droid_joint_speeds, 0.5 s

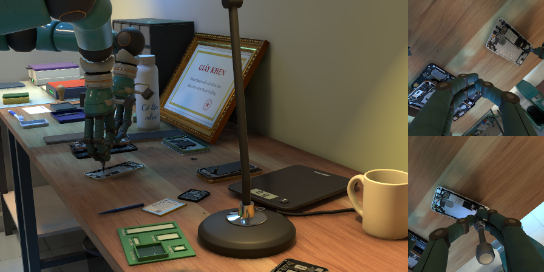R joints 123 52 -101 102 99 -68 -154, 498 -90 56, 0 0 -100, -69 -72 0, 3, tips 0 -9 145, 12 9 146, -12 13 145. L joints 107 35 -73 60 -77 93 -90, 562 48 56, -29 -12 -95, -70 -65 29, 0, tips 0 6 145, 12 -4 146, -12 -3 146. Torso joints 381. Base. Camera 172 -1256 391, 43 87 -25, 90 -45 -2

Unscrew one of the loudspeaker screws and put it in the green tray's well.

[-0.01, 0.00, 0.00, -0.02, 0.00, 0.00, -0.02, 1.00, 0.000, -0.011, 0.008, 0.000, 0.010, 0.004, 0.000, 0.008, 0.005, 0.00, 0.00, 0.00, 0.00, 0.00, 0.00, 0.00, 1.00, 0.000, 0.000, 0.000, 0.000, 0.000, 0.000, 0.000, 0.000, 0.000, 0.000, 0.000, 0.000, 0.000]
